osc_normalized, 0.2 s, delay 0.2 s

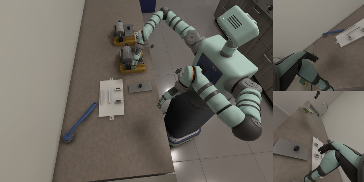R 436 -292 157, 12 3 -99, 73 68 11, 77, tips 13 -5 105, 18 85 105, 4 84 105. L 425 100 258, 0 1 -100, -99 -14 0, 81, tips 13 10 103, 18 -89 104, 3 -89 105. Base. Camera 712 388 950, -20 -50 -84, -92 39 -1

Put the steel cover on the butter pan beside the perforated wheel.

[0.020, 0.209, -0.011, -0.029, 0.060, 0.311, -0.92, 0.000, 0.000, 0.000, 0.000, 0.000, 0.000, 0.000, 0.000, 0.000, 0.002, 0.001, -0.001, 0.000, 0.000, 0.000, -1.00, 0.000, 0.000, 0.000, 0.000, 0.000, 0.000, 0.000, 0.000, 0.000, 0.000, 0.000, 0.000]
